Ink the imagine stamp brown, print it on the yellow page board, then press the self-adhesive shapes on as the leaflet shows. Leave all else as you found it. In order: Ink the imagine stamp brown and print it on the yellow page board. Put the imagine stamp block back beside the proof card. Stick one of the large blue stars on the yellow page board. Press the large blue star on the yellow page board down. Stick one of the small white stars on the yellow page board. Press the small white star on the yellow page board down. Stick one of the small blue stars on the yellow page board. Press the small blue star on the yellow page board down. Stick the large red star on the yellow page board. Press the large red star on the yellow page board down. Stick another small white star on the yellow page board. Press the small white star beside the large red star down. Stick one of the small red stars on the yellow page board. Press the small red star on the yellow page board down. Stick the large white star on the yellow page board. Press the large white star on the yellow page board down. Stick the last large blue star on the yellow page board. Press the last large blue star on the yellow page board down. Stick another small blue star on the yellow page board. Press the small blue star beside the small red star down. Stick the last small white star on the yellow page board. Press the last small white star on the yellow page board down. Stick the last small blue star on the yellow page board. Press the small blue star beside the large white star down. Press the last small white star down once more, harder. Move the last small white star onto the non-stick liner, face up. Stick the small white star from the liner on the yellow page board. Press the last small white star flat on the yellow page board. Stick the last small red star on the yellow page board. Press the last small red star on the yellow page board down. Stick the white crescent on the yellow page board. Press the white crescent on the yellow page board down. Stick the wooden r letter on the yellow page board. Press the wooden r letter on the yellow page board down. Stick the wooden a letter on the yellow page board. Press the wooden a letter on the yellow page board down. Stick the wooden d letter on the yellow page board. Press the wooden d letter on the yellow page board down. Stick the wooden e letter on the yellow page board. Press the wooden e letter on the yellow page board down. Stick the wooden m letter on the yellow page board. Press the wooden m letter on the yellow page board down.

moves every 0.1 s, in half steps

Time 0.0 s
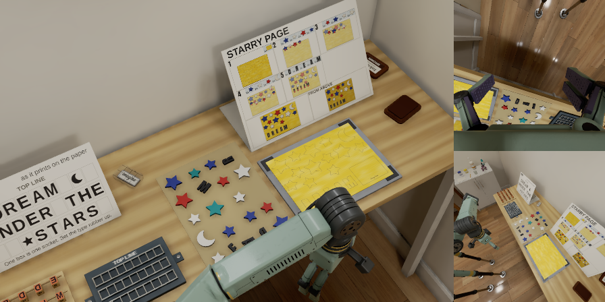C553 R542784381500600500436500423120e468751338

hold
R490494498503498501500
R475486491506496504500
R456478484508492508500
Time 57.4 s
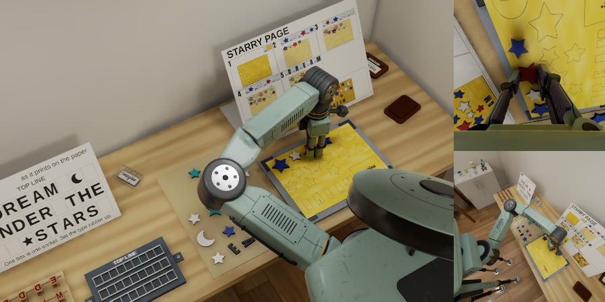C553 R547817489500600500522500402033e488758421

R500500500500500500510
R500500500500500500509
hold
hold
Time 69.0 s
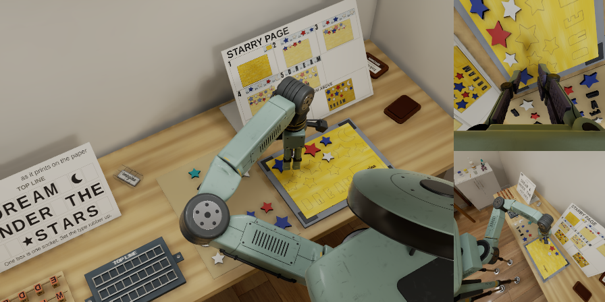C553 R528808473501600500504500400032e479758400

R401500485498506501500
R396502485
R401504485501504502500
R400508484501504502500
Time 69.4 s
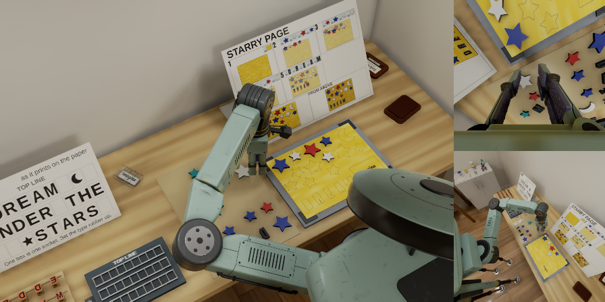C553 R506809470501600500500500400032e475763387

R402510485501504502500
R414512486501504502500
R430514488
R451516492498502501500
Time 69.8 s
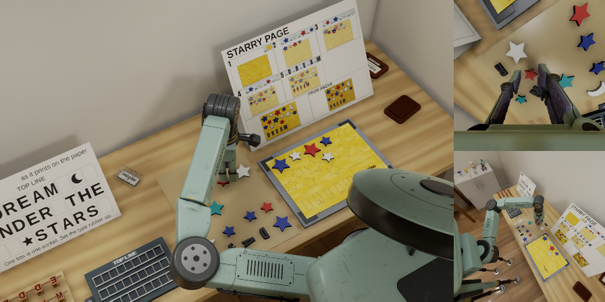C553 R488812467501600500498500400032e474767380

R472516496
R487510499
R496504500501500502500
hold
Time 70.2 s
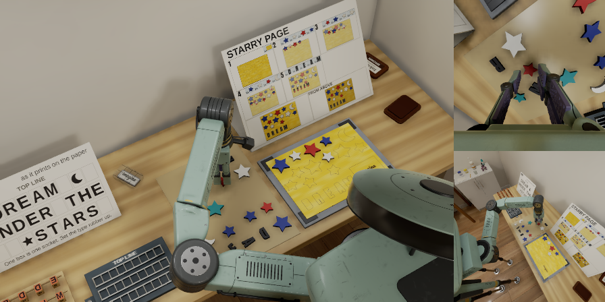C553 R486813467500600500497500400032e473768379

hold
R501510502
R501520502
R502524499
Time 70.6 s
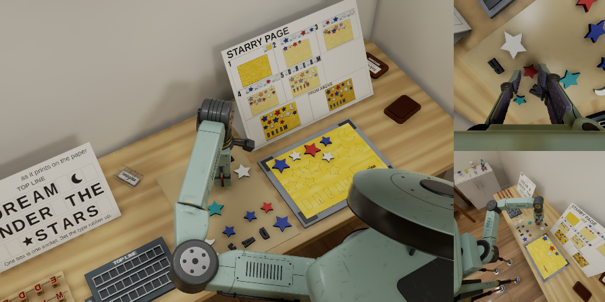C553 R486816467500600500497500400032e473769379

R502522499
R500516500
R498510501
R500504500
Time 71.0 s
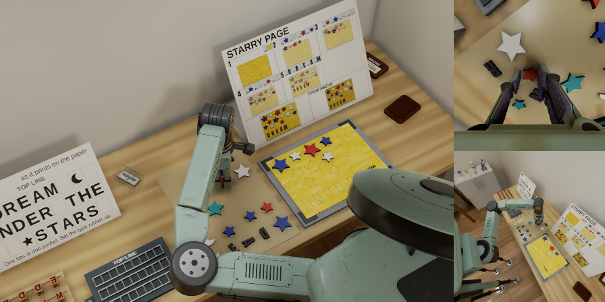C553 R486819467500600500497500400032e473771378

hold
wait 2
R500500500500500500486
hold
hold
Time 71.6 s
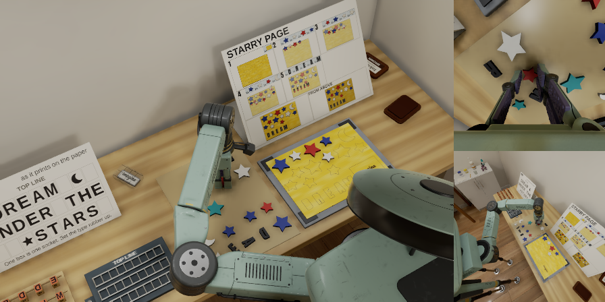C553 R486819467500600500497500400028e473771378

hold
hold
hold
R500494500500500500494
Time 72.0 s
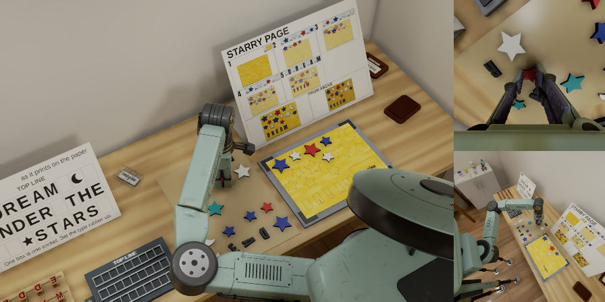C553 R486819467500600500497500400022e473771378

R500482500
R512470502500498500500
R532462504500494500500
R559462506500488500500
